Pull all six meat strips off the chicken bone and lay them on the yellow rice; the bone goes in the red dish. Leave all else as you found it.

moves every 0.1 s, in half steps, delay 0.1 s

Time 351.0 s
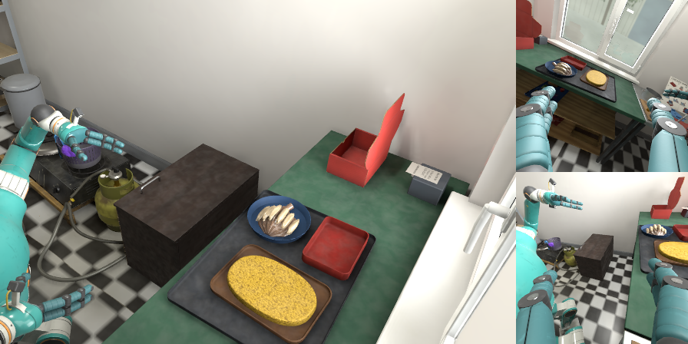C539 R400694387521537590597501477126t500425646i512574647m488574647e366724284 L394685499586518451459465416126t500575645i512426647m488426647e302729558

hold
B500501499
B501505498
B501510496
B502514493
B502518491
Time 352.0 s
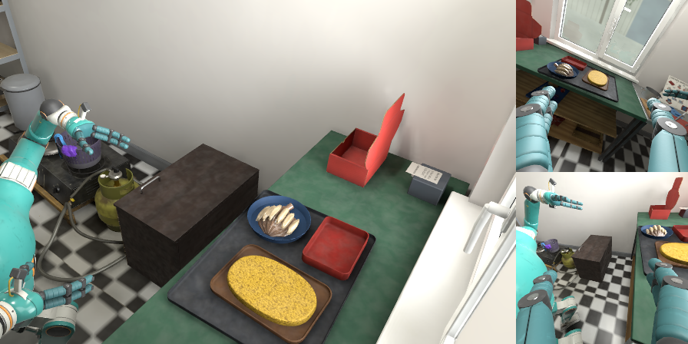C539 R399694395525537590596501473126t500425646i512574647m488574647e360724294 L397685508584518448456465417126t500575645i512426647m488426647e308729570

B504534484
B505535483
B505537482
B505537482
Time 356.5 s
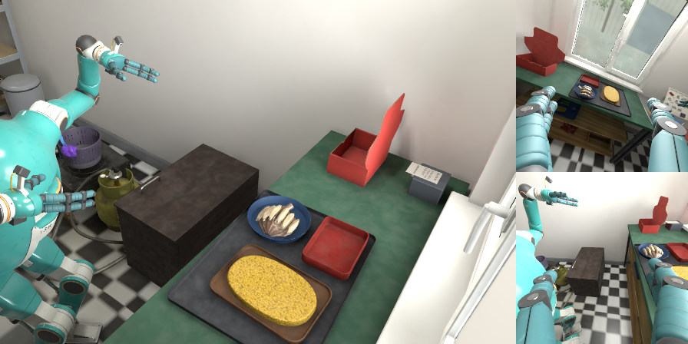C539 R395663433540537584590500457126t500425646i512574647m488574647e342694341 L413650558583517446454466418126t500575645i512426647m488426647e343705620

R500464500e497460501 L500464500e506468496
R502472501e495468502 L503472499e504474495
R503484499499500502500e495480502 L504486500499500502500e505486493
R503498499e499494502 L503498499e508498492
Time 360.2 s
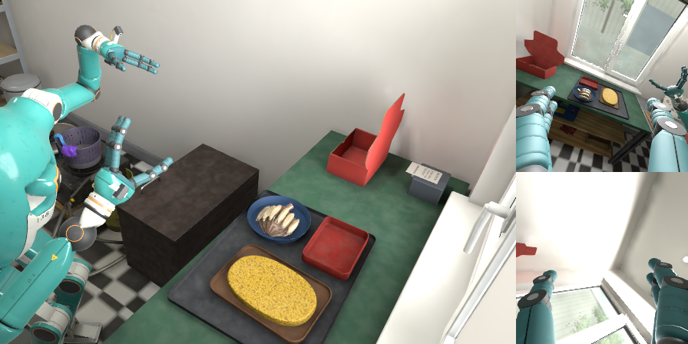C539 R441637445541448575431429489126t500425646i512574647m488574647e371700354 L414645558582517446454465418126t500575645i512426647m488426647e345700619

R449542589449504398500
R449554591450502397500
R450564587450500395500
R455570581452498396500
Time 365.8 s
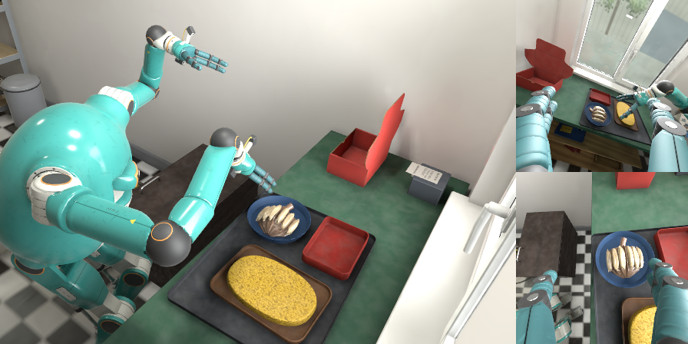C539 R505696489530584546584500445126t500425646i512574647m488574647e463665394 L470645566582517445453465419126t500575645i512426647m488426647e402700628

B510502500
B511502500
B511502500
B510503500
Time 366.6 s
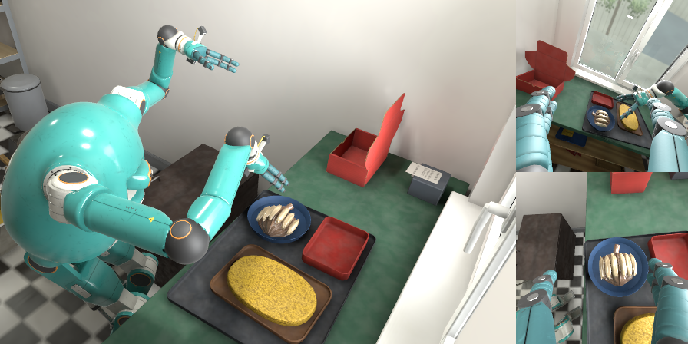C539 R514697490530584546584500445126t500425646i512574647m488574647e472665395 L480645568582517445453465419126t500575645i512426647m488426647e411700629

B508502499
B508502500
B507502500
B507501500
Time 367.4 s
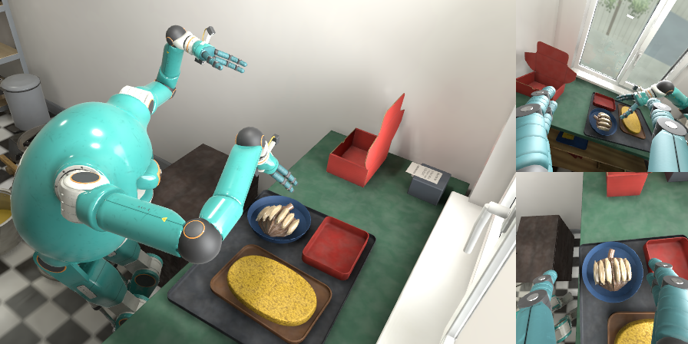C539 R520696491530584546583500445126t500425646i512574647m488574647e478665396 L486645569582517445453465419126t500575645i512426647m488426647e417700630

B502501500
B502500500
hold
hold
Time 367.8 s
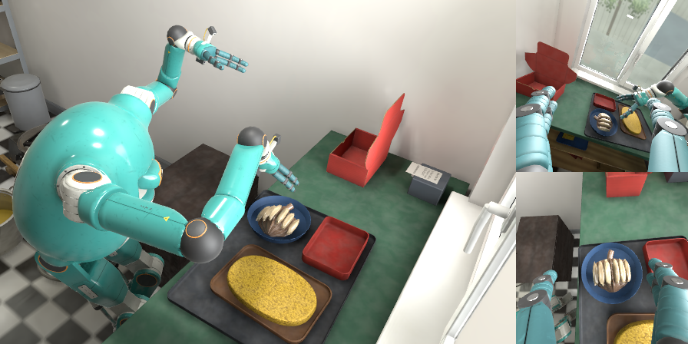C539 R521696491530584546583500445126t500425646i512574647m488574647e478665396 L486645569582517445453465419126t500575645i512426647m488426647e418700630

hold
hold
hold
hold
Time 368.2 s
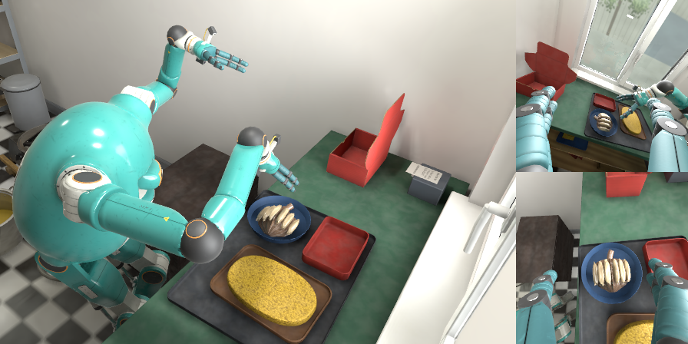C539 R521696491530584546583500445126t500425646i512574647m488574647e478665396 L486645569582517445453465419126t500575645i512426647m488426647e418700630

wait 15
B502498500
B510493500
B522485500
B529480500
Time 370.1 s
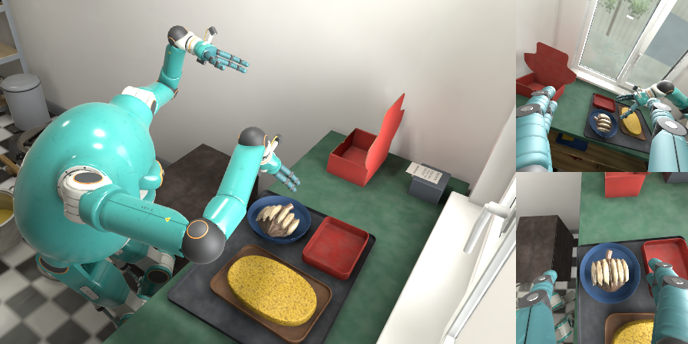C539 R524696489530584546583500445126t500425646i512574647m488574647e483665393 L489645566582517445453465419126t500575645i512426647m488426647e422700627

B527481500
B518487500
hold
hold
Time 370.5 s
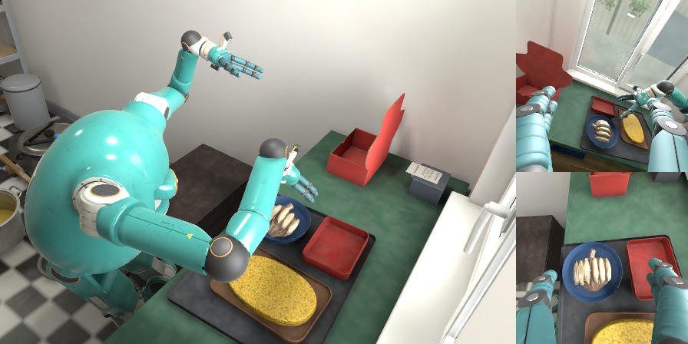C539 R534697481530584546584501445126t500425646i512574647m488574647e491665386 L499645558582517445453465419126t500575645i512426647m488426647e430700620

hold
hold
hold
hold
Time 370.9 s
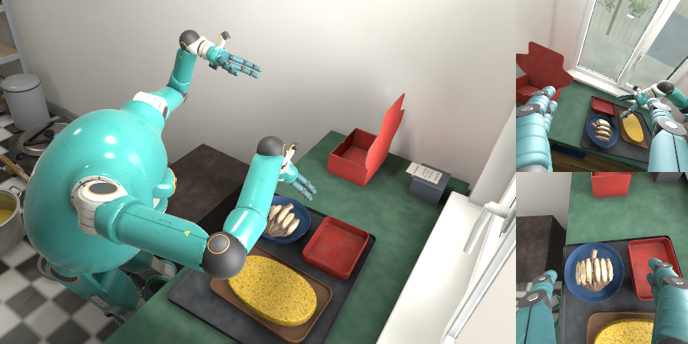C539 R533696482530584546583500445126t500425646i512574647m488574647e490665387 L498645559582517445453465419126t500575645i512426647m488426647e430700621

hold
R498514510495498502500
R496532518489498506500
R495550531482496512500
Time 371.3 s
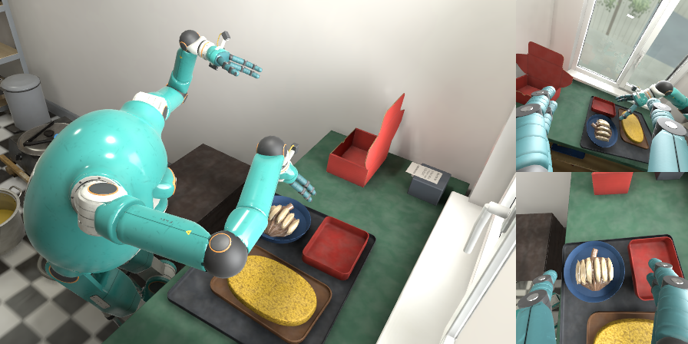C539 R532700483528586543584500446126t500425646i512574647m488574647e492665390 L498645559582517445453465419126t500575645i512426647m488426647e430700621

R492562538478494514500
R490568537476494514500
R491568529480494511500
R493558516488496508500
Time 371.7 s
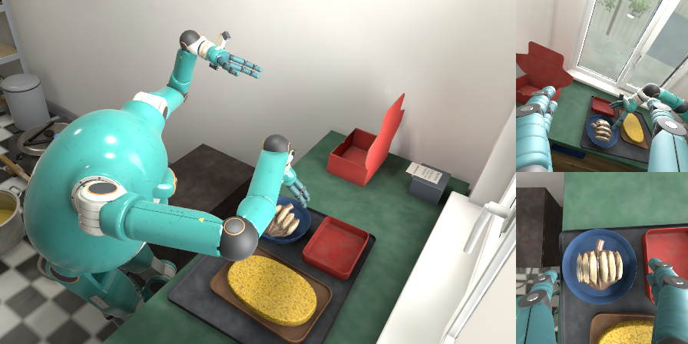C539 R530714491517594529586500450126t500425646i512574647m488574647e497668403 L498645559582517445453465419126t500575645i512426647m488426647e430700621

R493546501
R493534495
R496528494500500500500
R499516497
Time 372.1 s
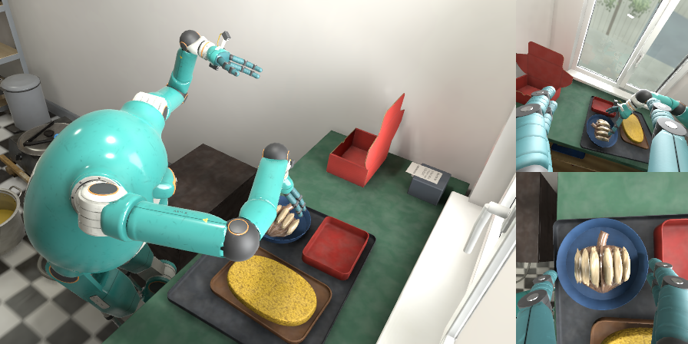C539 R529722490515595527587500450126t500425646i512574647m488574647e497671404 L498645559582517445453465419126t500575645i512426647m488426647e430700621

hold
hold
R500504500495500502500
R501510503491500505500
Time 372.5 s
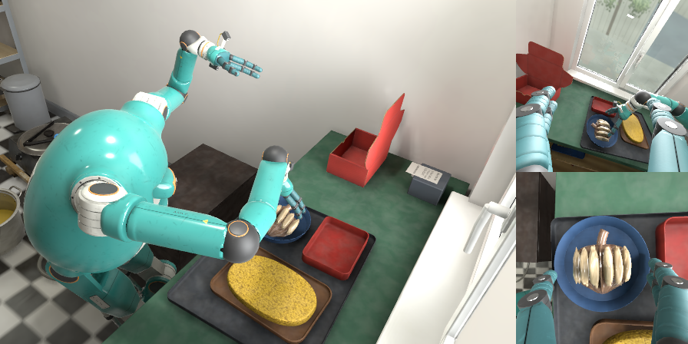C539 R529724490515596526587500450126t500425646i512574647m488574647e498672404 L498645559582517445453465419126t500575645i512426647m488426647e430700621

R501516507485500509500
R504522506479500513500
R503528508476500514500
R503534508475500513500
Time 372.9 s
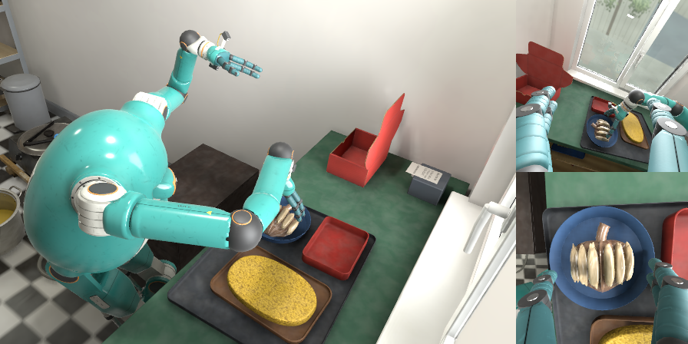C539 R529728491506599512587500450126t500425646i512574647m488574647e499672414 L498645559582517445453465419126t500575645i512426647m488426647e430700621

R502536505480500511500
R502538505485500509500
R501538503491500505500
R499536502
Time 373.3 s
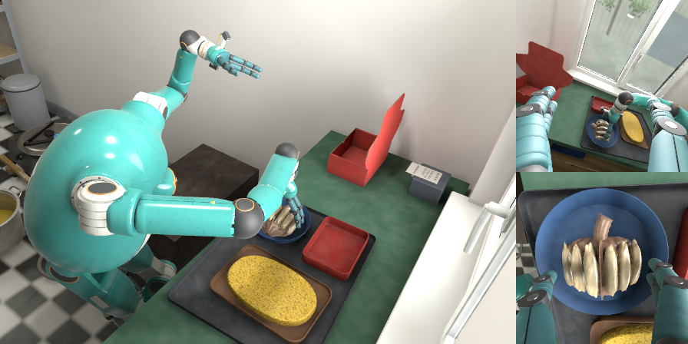C539 R530736492500600500587500450126t500425646i512574647m488574647e500674423 L498645559582517445453465419126t500575645i512426647m488426647e430700621

R501534498
R500530500
R500524500
R500516500
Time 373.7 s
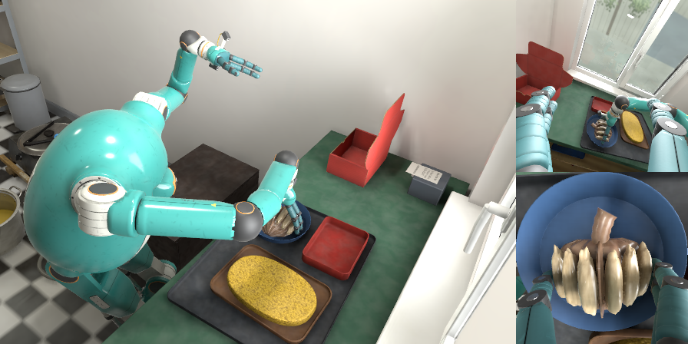C539 R530743492500600500587500450126t500425645i512574647m488574647e500677424 L498645559582517445453465419126t500575645i512426647m488426647e430700621

R500512500
hold
hold
R501494498
R501480498t500505500i500495500m500495500
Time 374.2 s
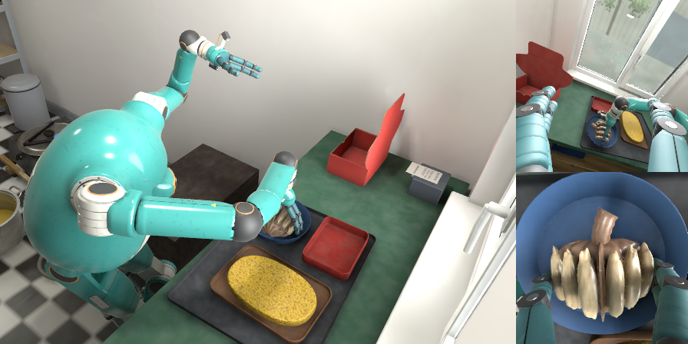C539 R530743492501600500587499450126t500424645i512575646m488575646e500678424 L498645559582517445453465419126t500575645i512426647m488426647e430700621

R502482501t500506500i500494500m500494500
R500492500t500501500i500495500m500495500
R500498500t500501501i500499500m500499500
Rt500517505i500489504m500488504
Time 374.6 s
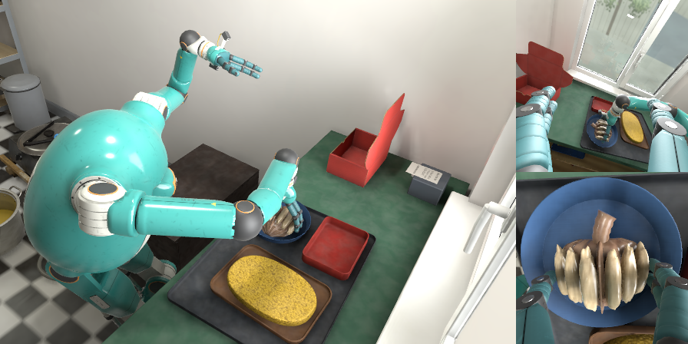C539 R530740492500600500587500450126t500426645i512570646m488570646e500677424 L498645559582517445453465419126t500575645i512426647m488426647e430700621

Rt500534506i500478505m500477505
Rt500542504i500470505m500470505
Rt500537503m500472504
Ri500472503m500471503
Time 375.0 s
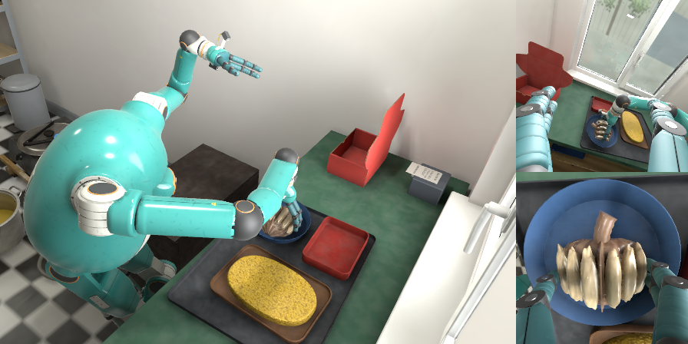C539 R530740492500600500587500450118t500431647i512566648m488567648e500676424 L498645559582517445453465419126t500575645i512426647m488426647e430700621

Rt500536503i500473503m500472504
Rt500534503i500475503m500473504
Rt500532503i500477503m500475504
Rt500530503i500479503m500477503
Rt500528503i500480503m500478503
Rt500527504i500481503m500479504
Rt500526504i500483503m500481504
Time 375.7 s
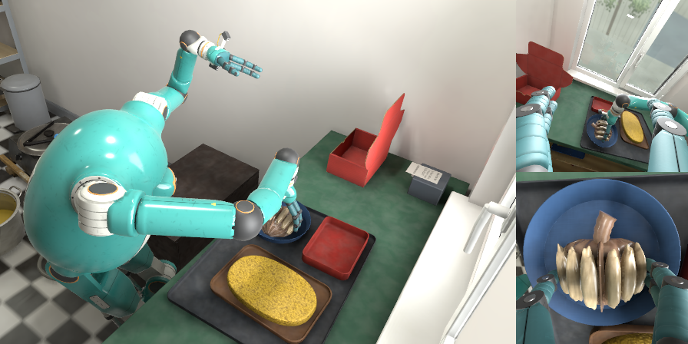C539 R530740492499600500587501450118t500431646i512565648m488567647e500676424 L498645559582517445453465419126t500575645i512426647m488426647e430700621

Rt500524504i500484503m500482504
Ri500485503
Rt500523504m500482503
hold
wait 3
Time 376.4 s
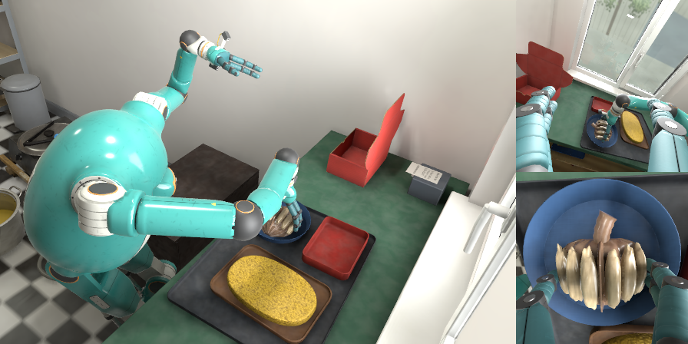C539 R530740492499600500587501450119t500431646i512566648m488567647e500676424 L498645559582517445453465419126t500575645i512426647m488426647e430700621

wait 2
Ri500485503
Rm500483504
Rt500522504
hold
Rt500523504m500482504
Rt500524504i500484503m500481503
Rt500525504
Rm500480503
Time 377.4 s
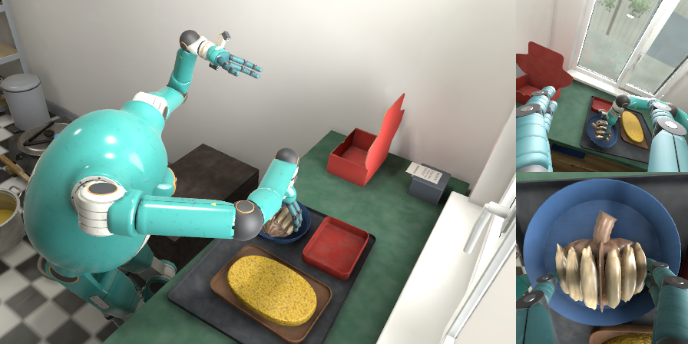C539 R530740492499600500587501450119t500431646i512566648m488567648e500676424 L498645559582517445453465419126t500575645i512426647m488426647e430700621

hold
Rt500524504m500481504
hold
Rt500523504i500485503m500482504
hold
hold
Rt500524504m500481504
Ri500484503
hold
Rt500525504m500480503
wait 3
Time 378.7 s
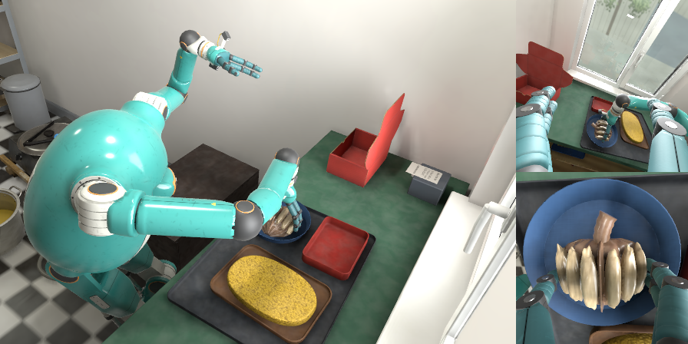C539 R530740492499600500587501450119t500431646i512566648m488567648e500676424 L498645559582517445453465419126t500575645i512426647m488426647e430700621

Rt500524504i500485503
Rm500481504
Rt500523504
hold
hold
Rt500524504
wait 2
Rt500512503i500493502m500490503
Rt500499500i500500501m500500501
Rt500499500i500501500m500501500
Rt500498500i500503500m500502500
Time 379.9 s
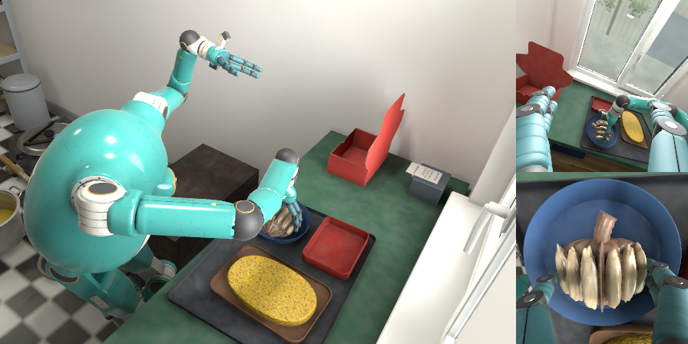C539 R530740492499600500587501450121t500430646i512566648m488568648e500676424 L498645559582517445453465419126t500575645i512426647m488426647e430700621

Ri500502500m500501500
hold
R500494500i500499500m500499500
R500482500
R500474500
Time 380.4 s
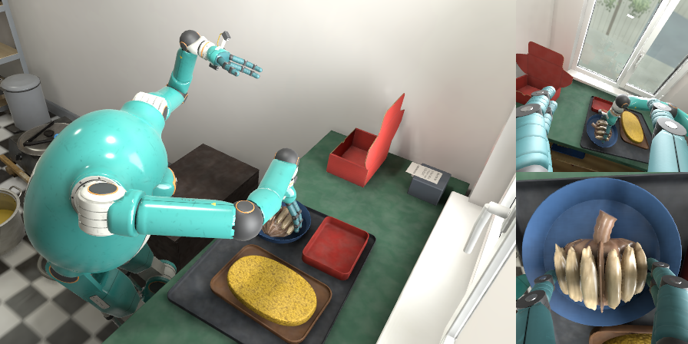C539 R530740492500600500587500450126t500427646i512569648m488570648e500676424 L498645559582517445453465419126t500575645i512426647m488426647e430700621

R500472500
R500480500i500501500m500501500
R500492500i500503499m500502499
Rt500499499
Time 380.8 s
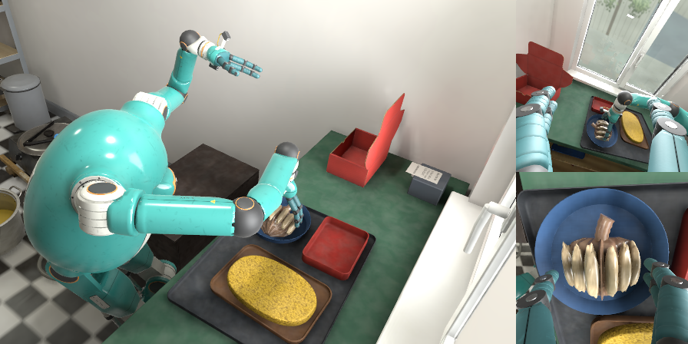C539 R530734492500600500587500450125t500427646i512569648m488570647e500673424 L498645559582517445453465419126t500575645i512426647m488426647e430700621

Rt500503499i500499499m500498499
Rt500511499i500490499m500489499
Rt500512500m500489500
Rt500511500i500490499m500489500
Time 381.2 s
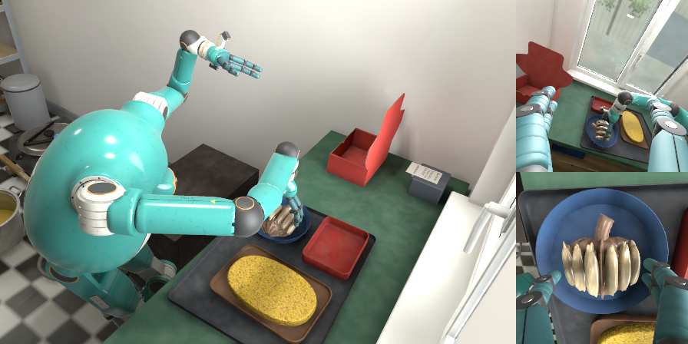C539 R530734492500600500587500450113t500434646i512564647m488564647e500673424 L498645559582517445453465419126t500575645i512426647m488426647e430700621

R500500500t500507500i500490500m500490500
Rt500506500i500495500m500495500
Rt500505500i500495500m500495500
Rt500499500i500497500m500497500
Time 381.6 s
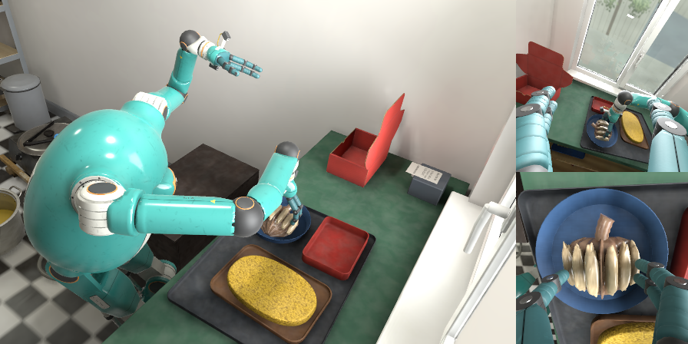C539 R530734492500600500587500450092t500445646i512554647m488554647e500673424 L498645559582517445453465419126t500575645i512426647m488426647e430700621

Rt500511501i500486500m500486500
Rt500502500i500498500m500499500
Rt500508500i500494500m500495500
Rt500498499i500505500m500505500
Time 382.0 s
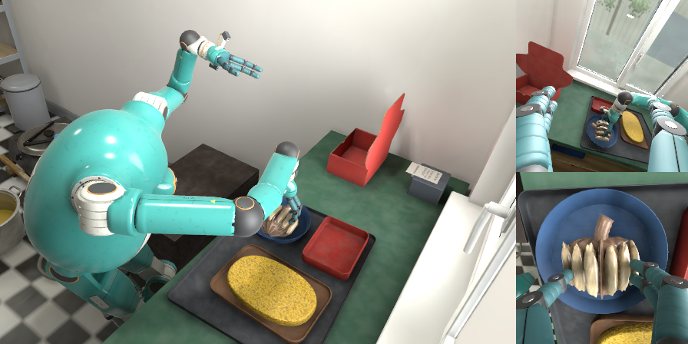C539 R530734492500600500587500450081t500450646i512547647m488548647e500673424 L498645559582517445453465419126t500575645i512426647m488426647e430700621

Rt500498499
R500504500t500497499
R500508500t500504500i500496500m500496500
Rt500506500i500496500m500496500
R498502504i500496500m500495500
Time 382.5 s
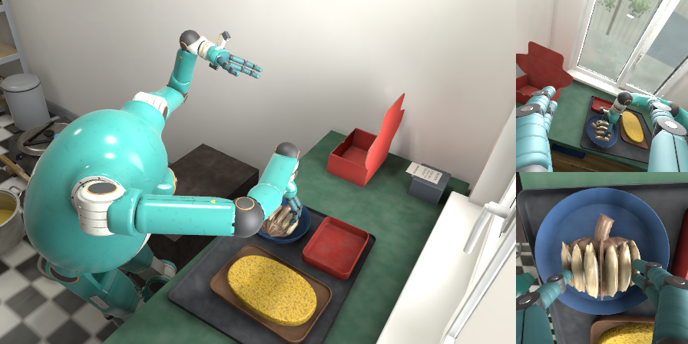C539 R530735492500600500587500450086t500448645i512551647m488551647e500674424 L498645559582517445453465419126t500575645i512426647m488426647e430700621

R496502505t500504500i500498500m500499500
R496502505t500514500i500488500m500490500
R495502507t500528497i500477499m500478499
R495500507t500538492i500468496m500469496
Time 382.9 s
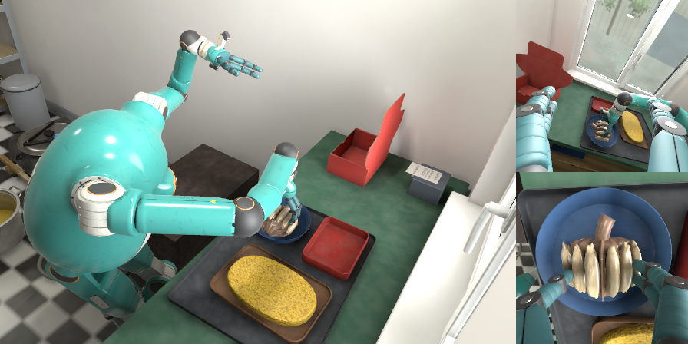C539 R529735493500600500587500450080t500452645i512549647m488549647e500674424 L498645559582517445453465419126t500575645i512426647m488426647e430700621

Rt500533493i500471496m500473497
R497504501t500529494i500474496m500475497
Rt500498500i500498500m500499500
hold
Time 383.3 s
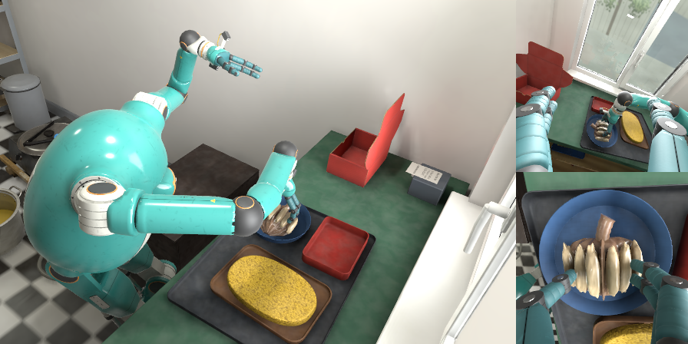C539 R529735493500600500587500450075t500455645i512547647m488547647e500673424 L498645559582517445453465419126t500575645i512426647m488426647e430700621

Rm500498500
Ri500496500m500496500
Rt500504500i500497500m500497500
R497502501t500514500i500490500m500490500
R497500501t500525497i500482499m500482499
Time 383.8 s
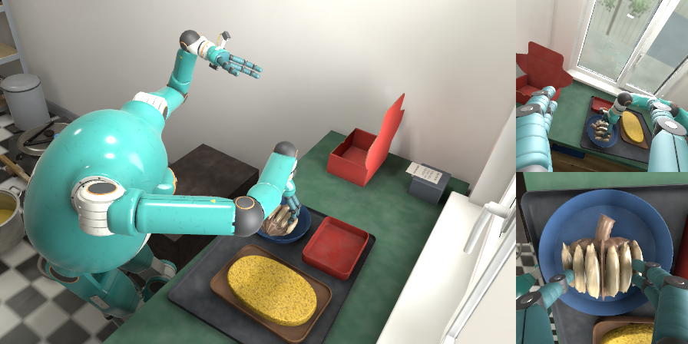C539 R529735493500600500587500450080t500452645i512549646m488549647e500674424 L498645559582517445453465419126t500575645i512426647m488426647e430700621

R499498502t500535493i500472497m500472497
R500498500t500540489i500467495m500466495
R500498500t500539490i500467495
Rt500528495i500477498m500476498
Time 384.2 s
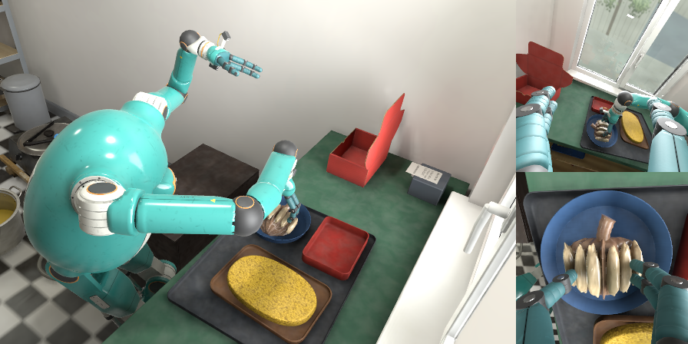C539 R528734493500600500587500450073t500456645i512546647m488547647e500673424 L498645559582517445453465419126t500575645i512426647m488426647e430700621

Rt500509500i500493500m500493500
R500502500t500498500i500502500m500502500
Rt500497500i500503500m500503500
Rt500498500i500503500
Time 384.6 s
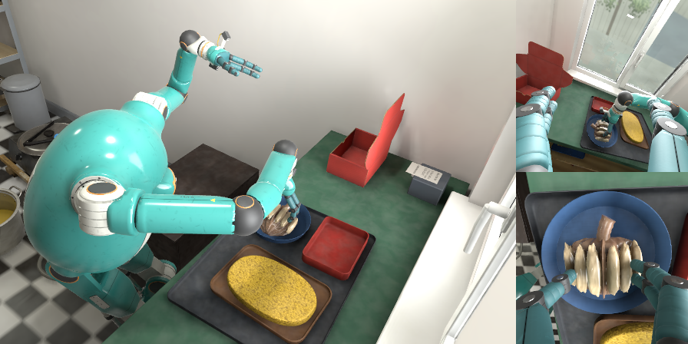C539 R528734493500600500587500450079t500453645i512549647m488550647e500673425 L498645559582517445453465419126t500575645i512426647m488426647e430700621

Ri500501500
R500498500
R499492497
R498486495
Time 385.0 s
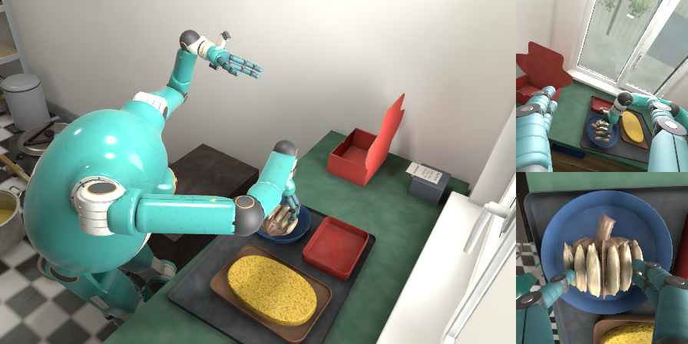C539 R528734493500600500587500450081t500452645i512550647m488551647e500673425 L498645559582517445453465419126t500575645i512426647m488426647e430700621

R496484494t500498500i500499500m500499500
R496484494i500498500m500497500
R499490497
Ri500499500m500498500
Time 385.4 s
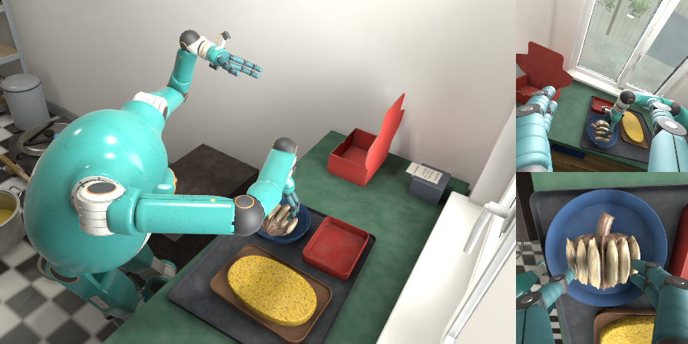C539 R528731492500600500587500450081t500451645i512549647m488549647e500672423 L498645559582517445453465419126t500575645i512426647m488426647e430700621

hold
R500500500t500504500i500496500m500496500
Rt500511500i500488500m500488500
Rt500511500i500488500
Rt500509500i500488500m500488500
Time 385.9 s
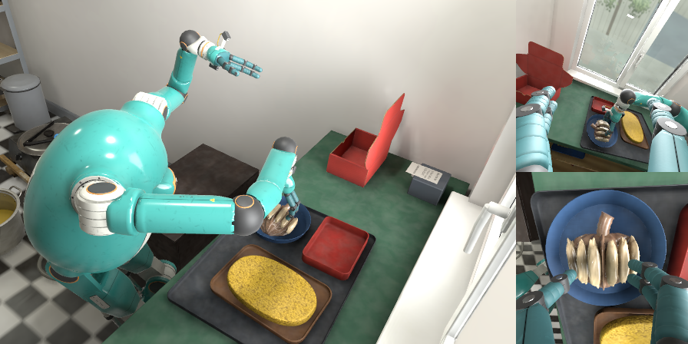C539 R528730492500600500587500450068t500457645i512542647m488542647e500671423 L498645559582517445453465419126t500575645i512426647m488426647e430700621

Rt500510500i500495500m500495500
Rt500504500i500495500m500495500
Rt500505500i500495500m500495500
Ri500496500
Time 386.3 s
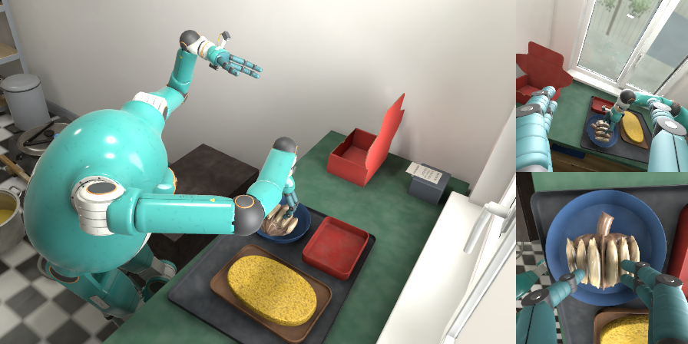C539 R528730492500600500587500450051t500466645i512534647m488534647e500671423 L498645559582517445453465419126t500575645i512426647m488426647e430700621

Rt500512497i500491498m500490498
Rt500504499i500497499m500496499
Rt500499500i500501500m500501500
R500506500i500503501
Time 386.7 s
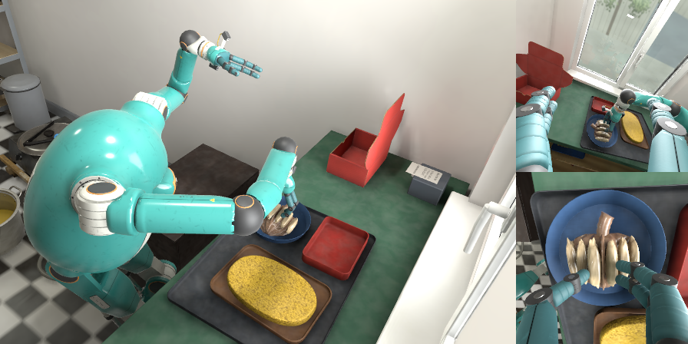C539 R528730492500600500587500450038t500472644i512528646m488527646e500671423 L498645559582517445453465419126t500575645i512426647m488426647e430700621

R500510500t500502501i500497501m500497501
Rt500504501
Rm500500501
Rt500502499i500498499m500498499
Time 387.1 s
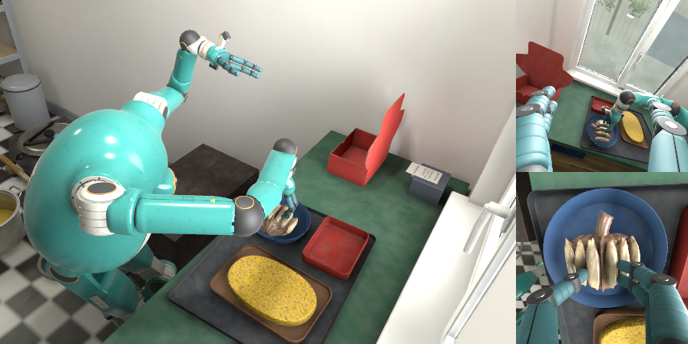C539 R528732492500600500587500450039t500472646i512528647m488528647e500672423 L498645559582517445453465419126t500575645i512426647m488426647e430700621

Rt500509497i500493498m500492498
Rt500516494i500487496m500485495
Rt500520493i500483495m500482495
Rt500519493i500484495m500484495
Ri500483495m500485496
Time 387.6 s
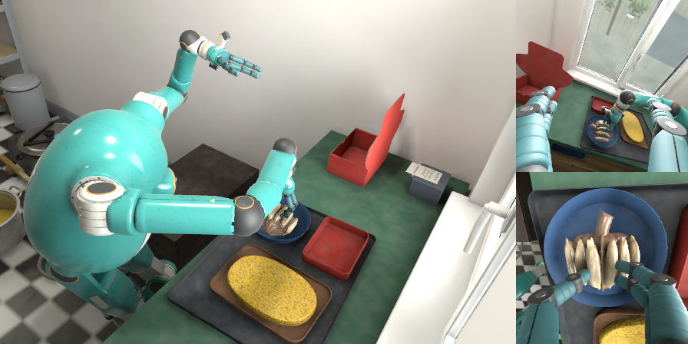C539 R528731492500600500587500450032t500476644i512526646m488524645e500672423 L498645559582517445453465419126t500575645i512426647m488426647e430700621

Rt500518494i500484496m500487497
Rt500516495i500485496m500489497
Rt500515496i500486497
Rt500514496m500490498
